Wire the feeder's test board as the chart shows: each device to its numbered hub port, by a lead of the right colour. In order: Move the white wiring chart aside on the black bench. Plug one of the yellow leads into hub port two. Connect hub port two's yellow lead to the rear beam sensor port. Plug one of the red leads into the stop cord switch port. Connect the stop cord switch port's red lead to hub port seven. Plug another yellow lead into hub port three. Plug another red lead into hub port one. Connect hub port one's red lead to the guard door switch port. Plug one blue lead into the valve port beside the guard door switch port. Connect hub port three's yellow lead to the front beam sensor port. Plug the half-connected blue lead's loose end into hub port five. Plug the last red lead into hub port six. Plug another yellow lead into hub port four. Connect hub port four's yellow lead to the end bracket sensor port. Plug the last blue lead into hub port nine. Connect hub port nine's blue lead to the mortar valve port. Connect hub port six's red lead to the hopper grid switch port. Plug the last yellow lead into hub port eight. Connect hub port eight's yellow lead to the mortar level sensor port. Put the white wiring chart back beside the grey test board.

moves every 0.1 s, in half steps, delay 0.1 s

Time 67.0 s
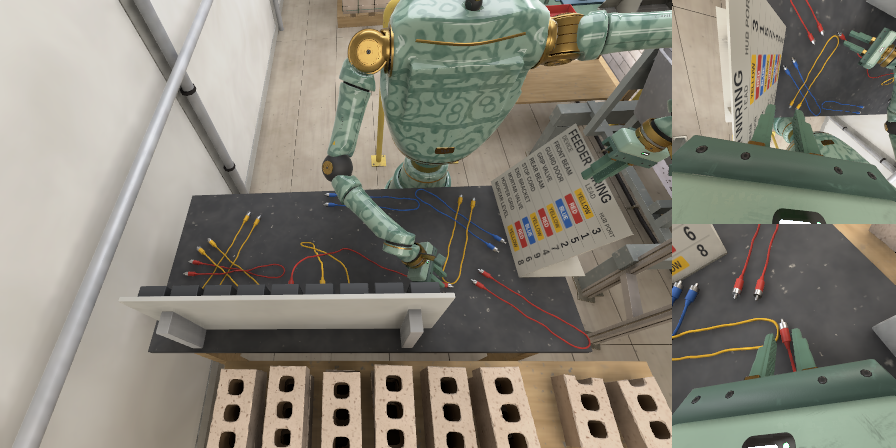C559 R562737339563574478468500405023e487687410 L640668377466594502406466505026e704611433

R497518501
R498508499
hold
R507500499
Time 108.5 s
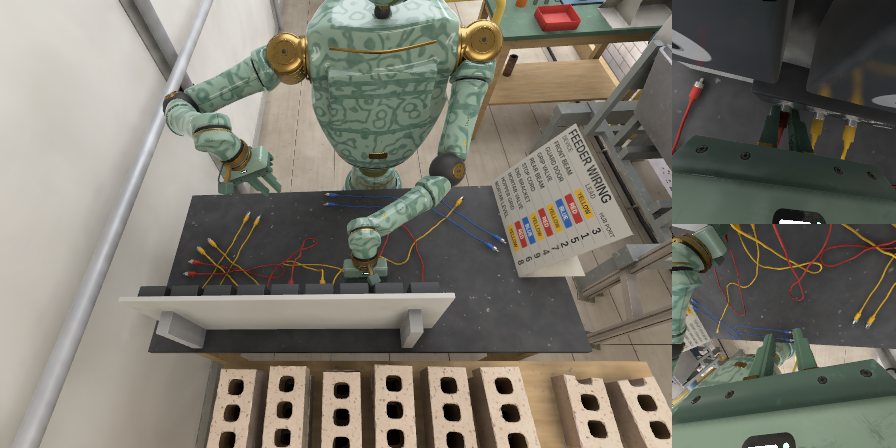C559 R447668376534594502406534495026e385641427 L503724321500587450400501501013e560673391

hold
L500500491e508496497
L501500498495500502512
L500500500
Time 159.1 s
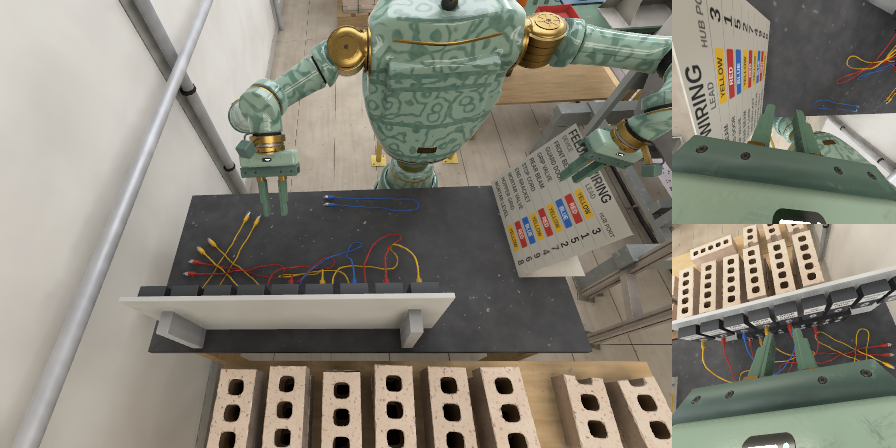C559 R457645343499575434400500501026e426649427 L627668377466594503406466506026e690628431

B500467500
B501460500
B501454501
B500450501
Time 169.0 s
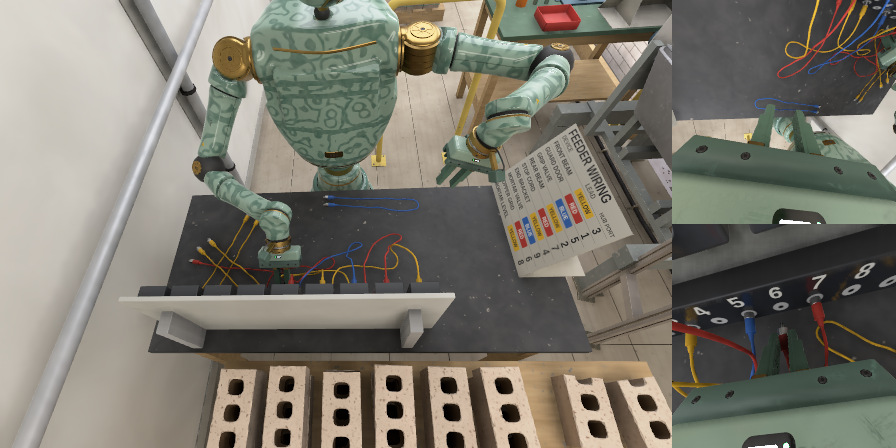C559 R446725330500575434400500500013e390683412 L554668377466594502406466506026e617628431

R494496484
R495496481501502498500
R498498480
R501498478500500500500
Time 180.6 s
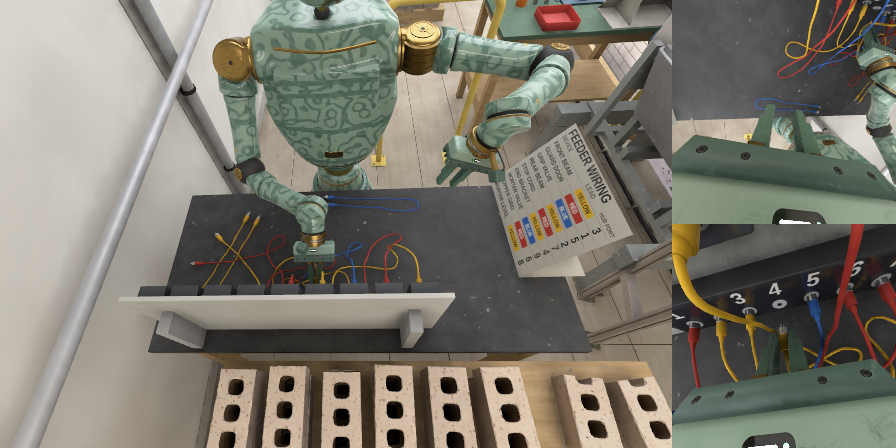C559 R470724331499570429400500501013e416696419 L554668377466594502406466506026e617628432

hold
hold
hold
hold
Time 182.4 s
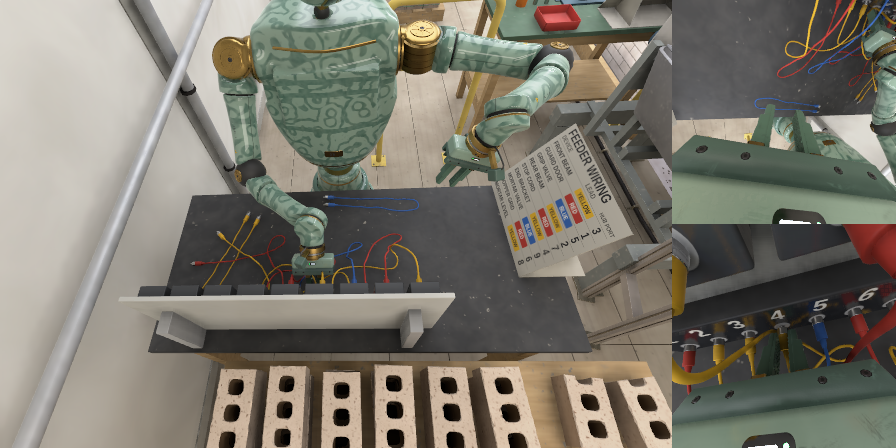C559 R469725323499571429400499501013e419691412 L554667378466594502406466506026e617628431

hold
hold
R501500494
R501500498498500499513
R502500501
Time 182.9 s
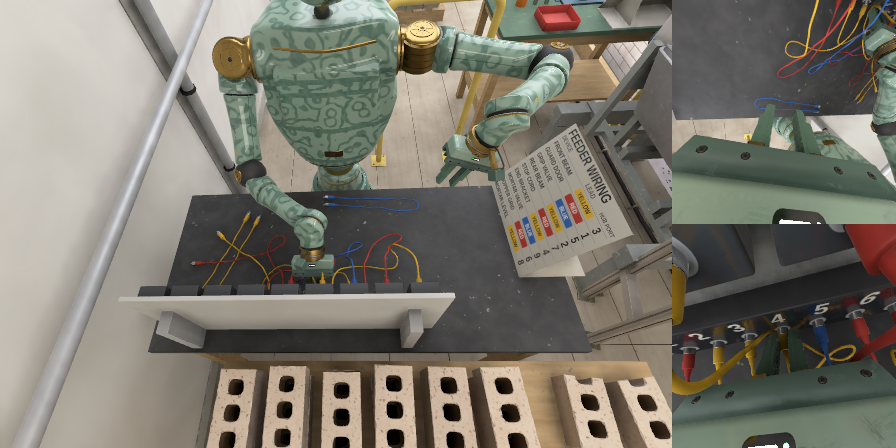C559 R469725322499571429400499501013e419691412 L554667378466594502406466506026e617628432

hold
hold
R497498501
R499492506e492500499
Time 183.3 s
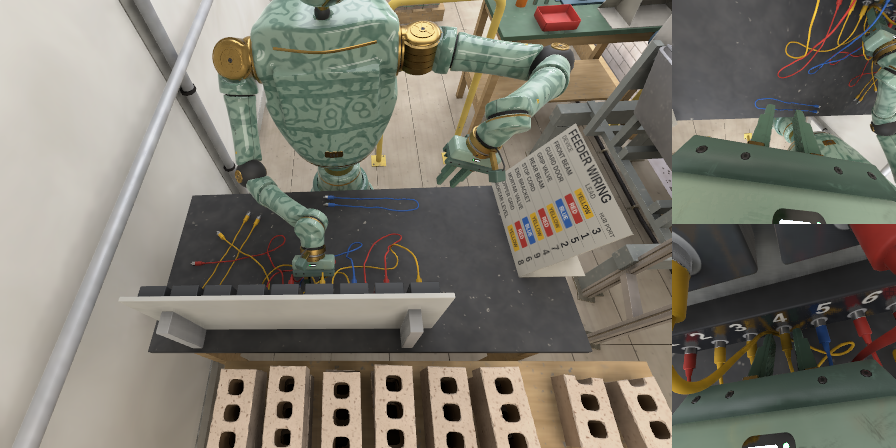C559 R470725322499570429400500501026e419692412 L554668377466594502406466506026e618628431

R500484515
R501472533
R501464553
R498458571500502500500
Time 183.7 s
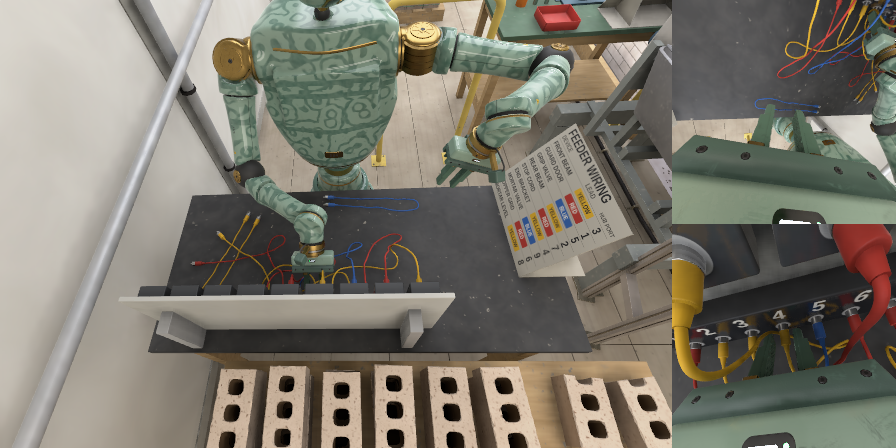C559 R469721325499570429400500501026e418693413 L554668377466594502406466506026e617628431

R496458579e493524545
R498474554500502500500e478502510
R499490522e460478472
R499498502e454462450
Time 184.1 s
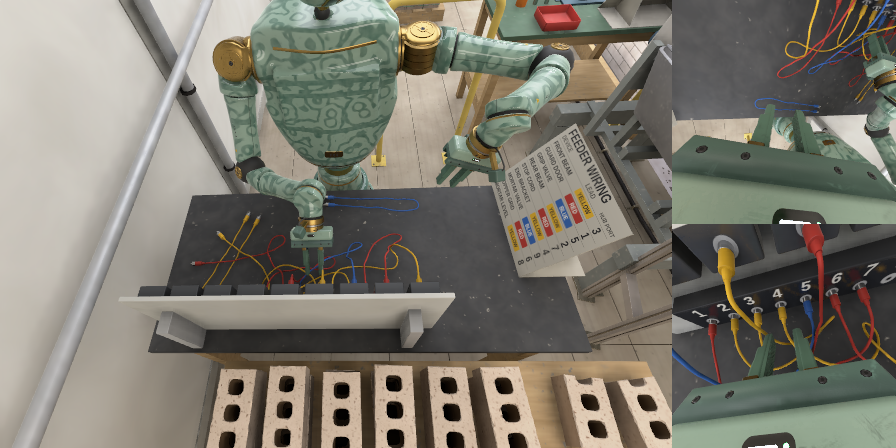C559 R469714338499570429400500501026e415696420 L554668377466594502406466506026e617628432

Re457454444
Re458450445
R494494508503504499506e467456455
R479478539503516499500e485490494
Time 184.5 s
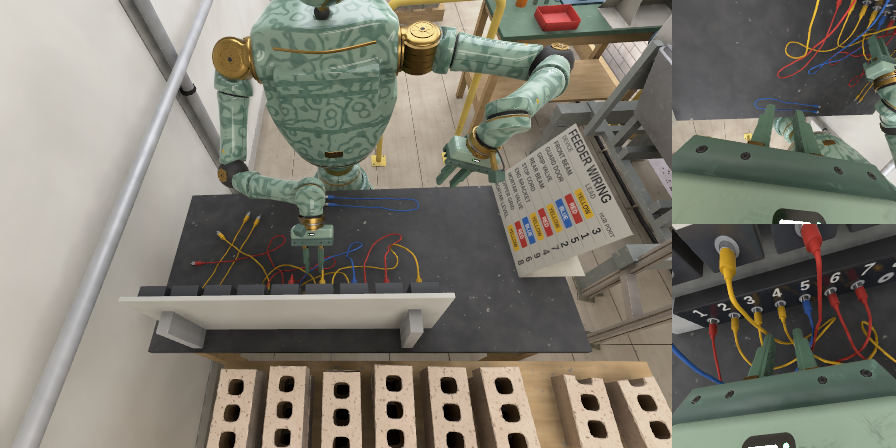C559 R469714339498570428400500502026e406688410 L554668377466594502406466506026e617628431

R461460570500532500500e509530534
R442450584500546500500
R429450578500556500500
R417462560502560501500
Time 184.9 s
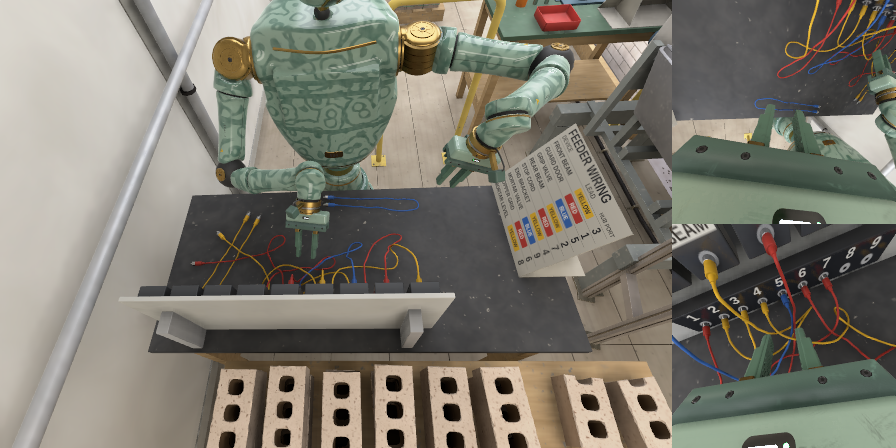C559 R462706351485570430402501522032e406691414 L554668377466594502406466506026e617628431

R409478539506560501500
R397496516511560496500
R392512499514558493500
R389520485514556489500
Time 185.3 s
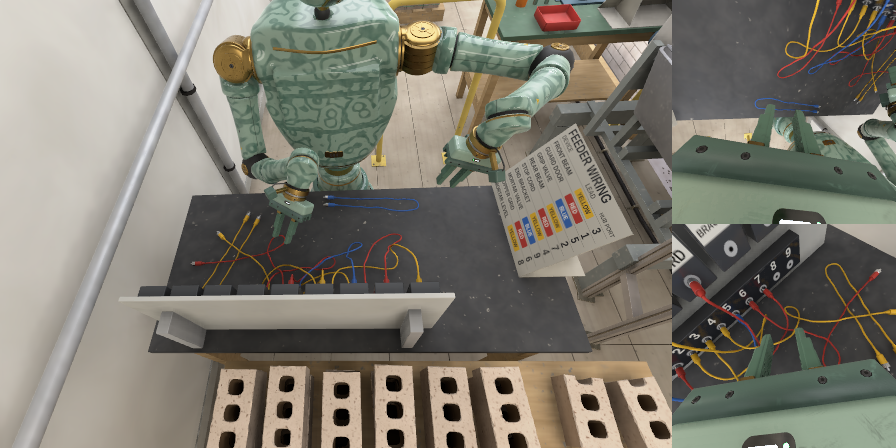C559 R443701359461573445419501559032e420701429 L554668377466594502406466506026e617628431

R391524481515554487500
R391524481511554485500e509490474
R389524480509554484500e498484464
R390522478507554483500e492480459
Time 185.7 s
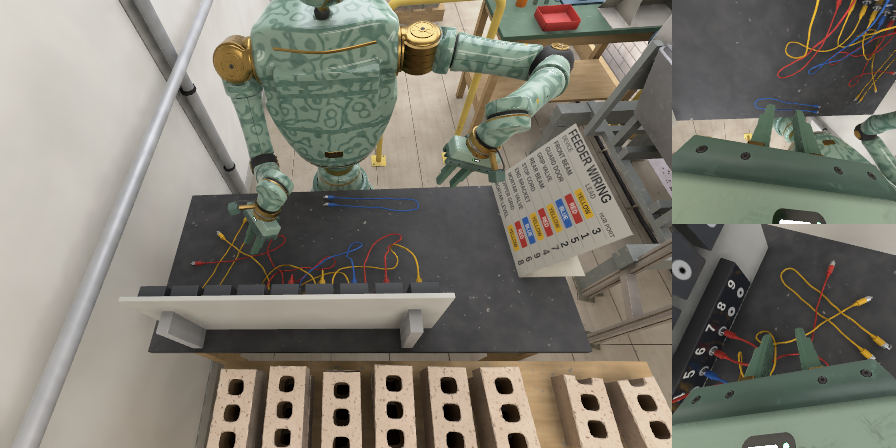C559 R421705355451582470448501586032e425700427 L554668377466594502406466506026e617628431

R393524484507554483500e488478458
R402528501504556486500e488484468
R417532525502556490500e495494487
R437536560502560496500e512506512
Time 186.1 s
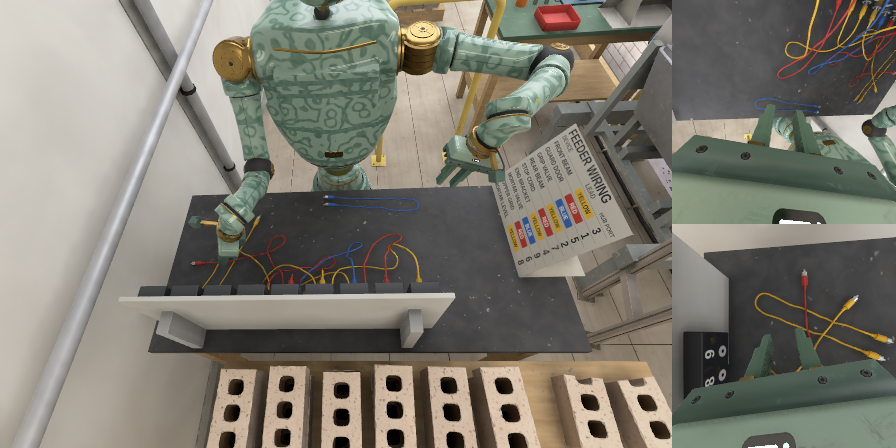C559 R399710351453588493485500599032e423696419 L554668377466594502406466506026e617628432

R454540587502562501500
R464544602500564504500
R468544608502562505500
R471544607505562504500
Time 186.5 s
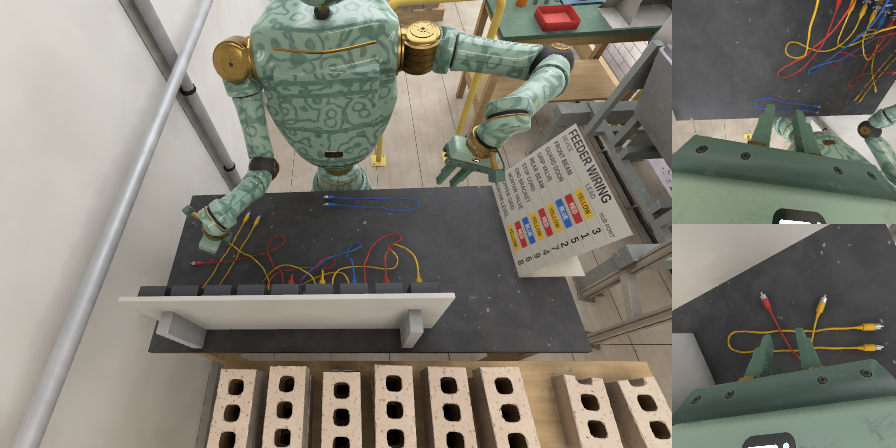C559 R388718366456589513528501596032e428698424 L554668377466594502406466506026e617628432

R474540600505556504500e522512534
R480530576505542504500
R487520551504528502500
R493510525502514501500
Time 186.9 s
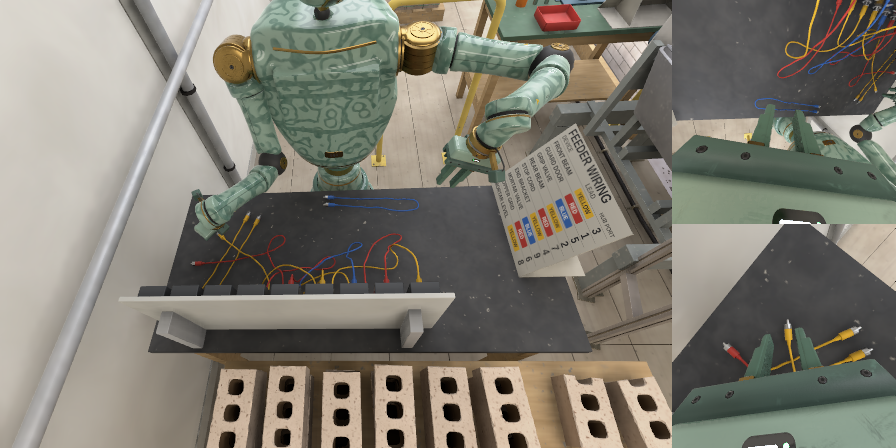C559 R383726386461587530562501578032e433701431 L554668377466594502406466506026e617628431

R498504510502506501500
R501500503
hold
hold
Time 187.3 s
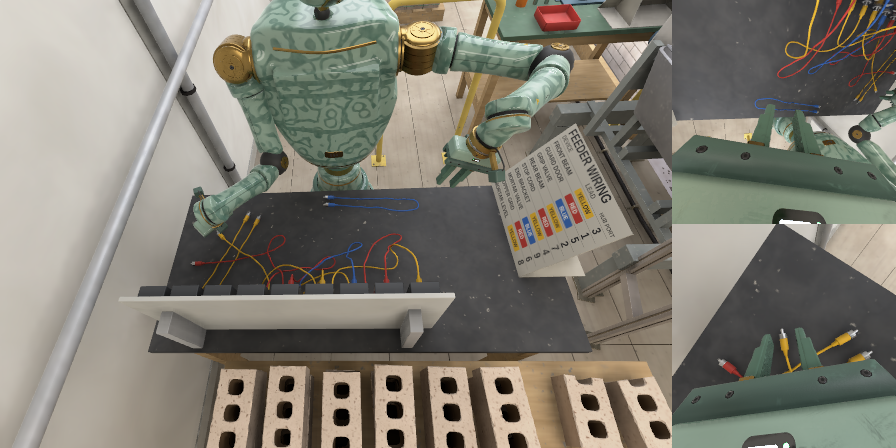C559 R382727389463587534567500574032e433701431 L554668377466594502406466506026e617628431

hold
hold
R499514497500502500500
R497528492500504500500
R496542489500506500500e493500497
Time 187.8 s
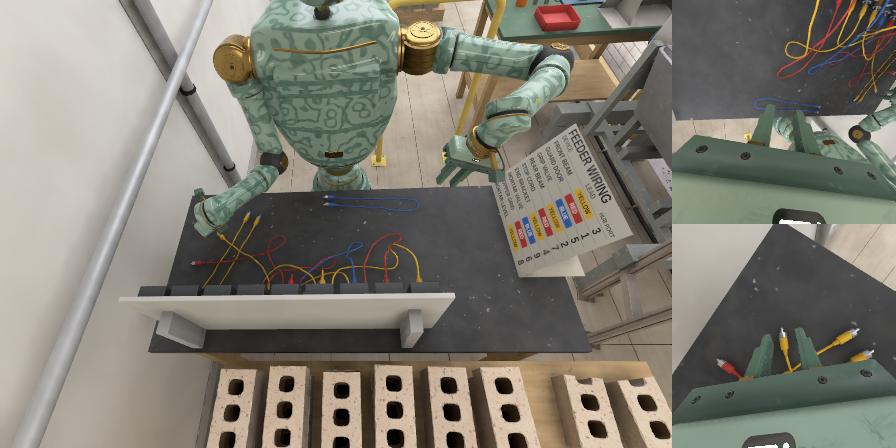C559 R382729388463586534568500573032e433701431 L554668377466594502406466506026e617628431

R498548490500508500500e495498496
R501546494e498500499
R499536497e498502504
R500526500e502502505
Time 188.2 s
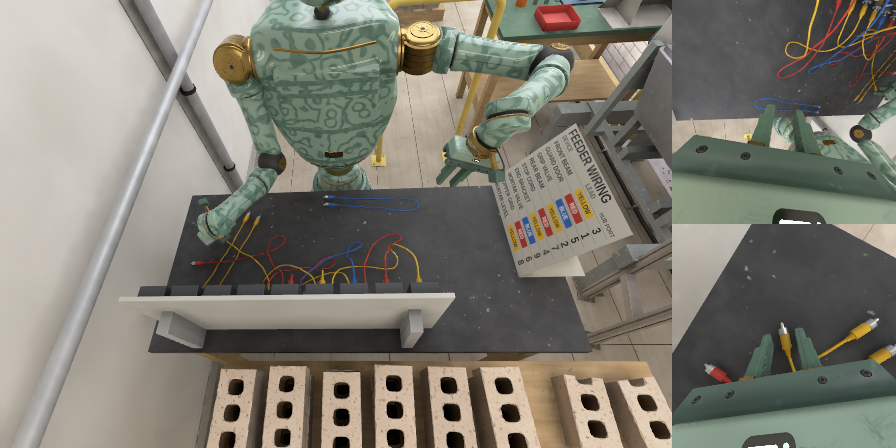C559 R382737386465586536571500570032e432701431 L554668377466594502406466506026e617628432

R500518500e503500503
hold
hold
hold
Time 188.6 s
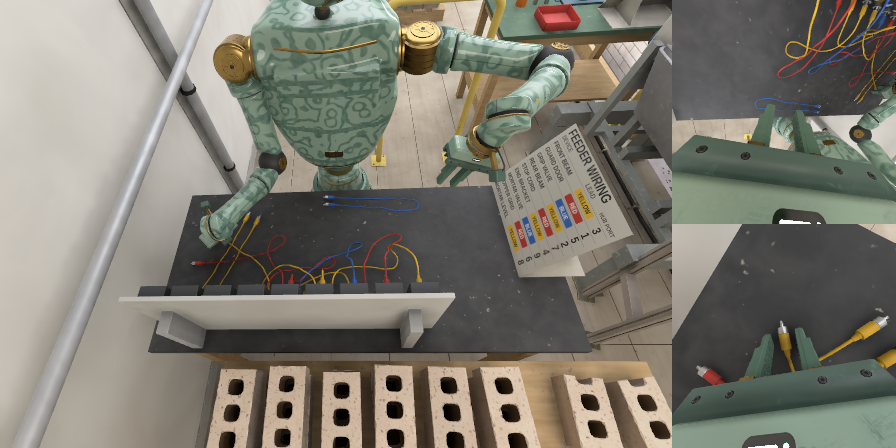C559 R382741386464586536571500571032e432701431 L554668377466594502406466506026e617628432

R499506502498500499469
hold
hold
R497506501500500500500
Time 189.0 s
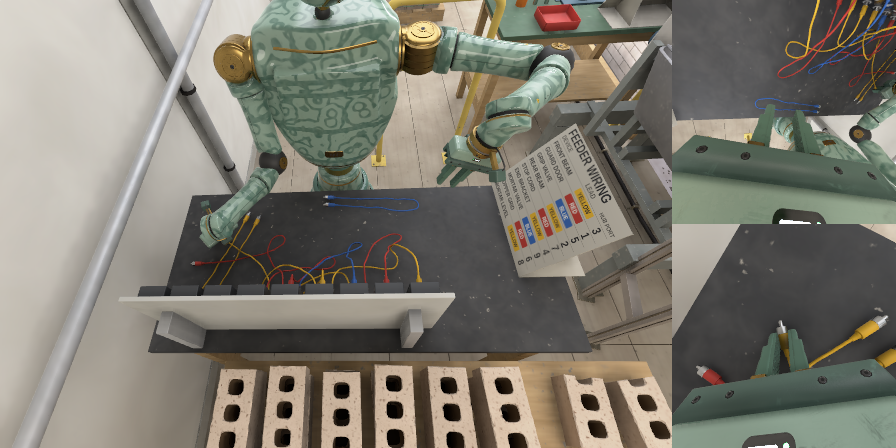C559 R382741386465587536571500570013e432701431 L554668377466594502406466506026e617628432

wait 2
R497494501
R500482500
R503462497500496500500e504498495
R509444493500488500500e499500497
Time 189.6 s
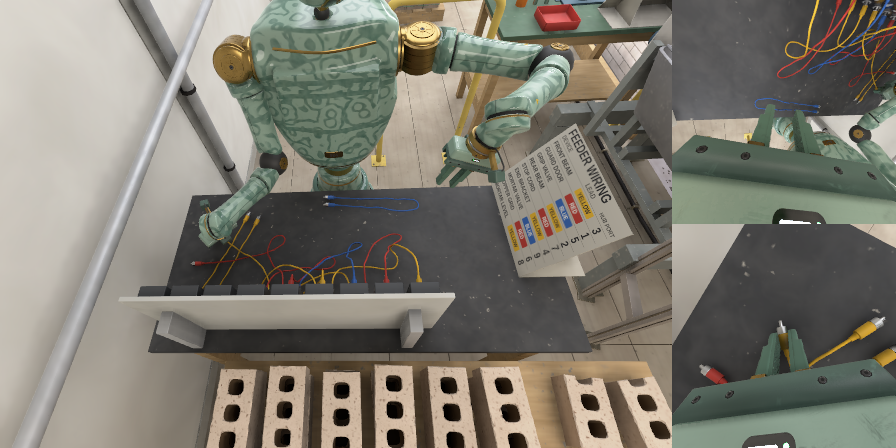C559 R382739386465587535571500571013e433701431 L554668377466594502406466506026e617628431

R523440482500470500500e499502506
R538444468502450501500e501504513
R553450458502434501500e498506521
R564454449500422500500e497508523
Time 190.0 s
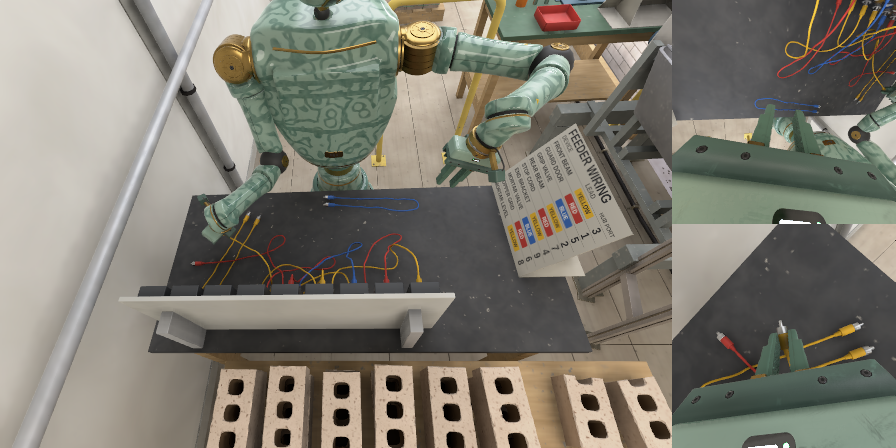C559 R388727381456586525549500587013e433701432 L554668377466594502406466506026e617628431

R569458447500418500500e498506519
R570456443500414500500e497504512
R569456443500414500500
R568456444500416500500
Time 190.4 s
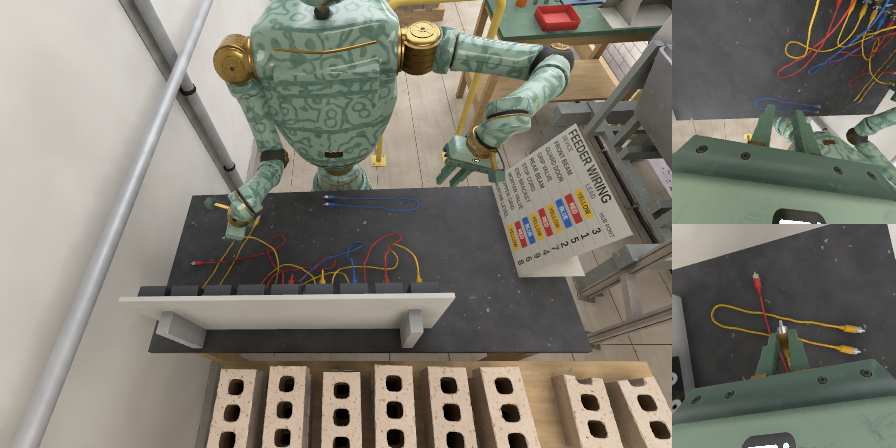C559 R403717370450586496491500600013e433703436 L554668377466594502406466506026e617628431

R568456444500416500500
R569454443498416499500e457496479
R570454443498416499500e449492471
R568454444498416499500e451488463
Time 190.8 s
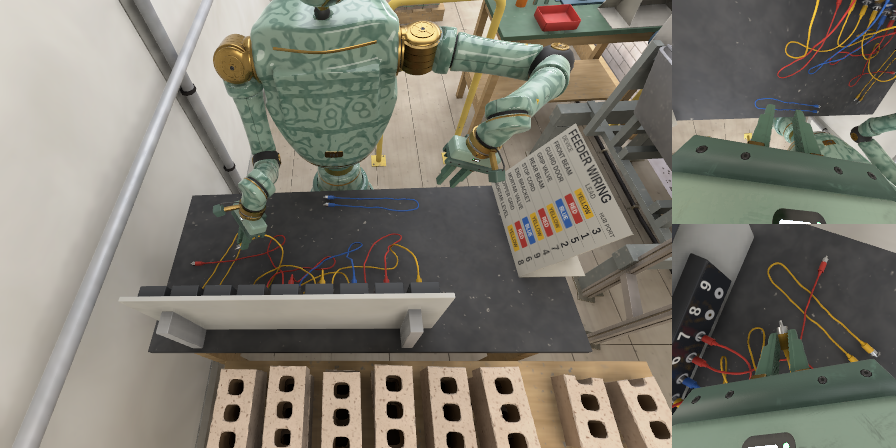C559 R417708358461586468437500577013e426702434 L554668377466594502406466506026e617628431

R569454443500414500500e452482455
R569454443498416499500e453476447
R562460442498424499500e457470444
R550466439499436497500e462466442
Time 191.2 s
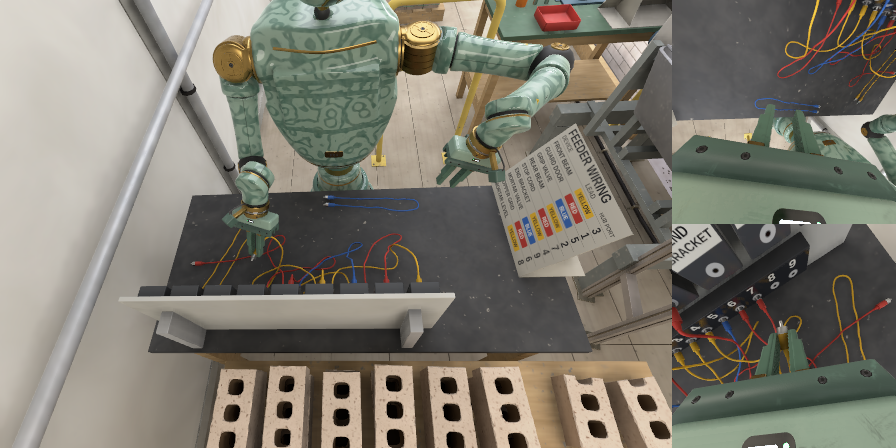C559 R431700347485586451404499528013e417699425 L554668377466594502406466506026e617628432

R532478436499458497500e469464445
R516488437499476497500e477466453
R507494449
R500498465
